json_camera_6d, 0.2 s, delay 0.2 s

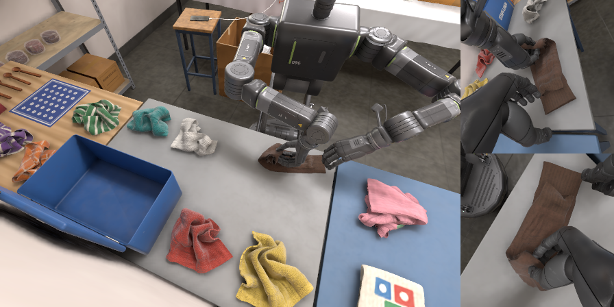R 189 -7 811, -71 4 71, 55 65 52, 3, tips 16 38 123, 20 58 125, 4 56 125, -13 52 122, -27 54 109. L 381 21 775, 0 55 84, 100 -1 1, 55, tips 14 -12 125, 21 -82 125, 4 -82 126, -13 -82 122, -28 -85 109. Base. Camera 1514, 0 -54 -84
{"right": {"position": [0.189, -0.007, 0.811], "rotation": [0.439, -0.756, 0.486, 0.554, 0.653, 0.516], "gripper": 0.003, "thumb": [0.016, 0.038, 0.123], "index": [0.020, 0.058, 0.125], "middle": [0.004, 0.056, 0.125], "ring": [-0.013, 0.052, 0.122], "little": [-0.027, 0.054, 0.109]}, "left": {"position": [0.381, 0.021, 0.775], "rotation": [-0.015, -0.838, 0.546, 1.000, -0.014, 0.005], "gripper": 0.055, "thumb": [0.014, -0.012, 0.125], "index": [0.021, -0.082, 0.125], "middle": [0.004, -0.082, 0.126], "ring": [-0.013, -0.082, 0.122], "little": [-0.028, -0.085, 0.109]}, "base": [0.000, 0.000, 0.000]}

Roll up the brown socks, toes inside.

{"right": {"position": [0.188, -0.001, 0.821], "rotation": [0.418, -0.765, 0.490, 0.558, 0.642, 0.526], "gripper": 0.000, "thumb": [0.016, 0.043, 0.122], "index": [0.021, 0.055, 0.124], "middle": [0.004, 0.055, 0.124], "ring": [-0.013, 0.053, 0.122], "little": [-0.028, 0.055, 0.109]}, "left": {"position": [0.381, 0.021, 0.775], "rotation": [-0.015, -0.838, 0.546, 1.000, -0.015, 0.004], "gripper": 0.055, "thumb": [0.015, -0.011, 0.125], "index": [0.021, -0.082, 0.125], "middle": [0.004, -0.082, 0.126], "ring": [-0.012, -0.083, 0.122], "little": [-0.028, -0.085, 0.109]}, "base": [0.000, 0.000, 0.000]}
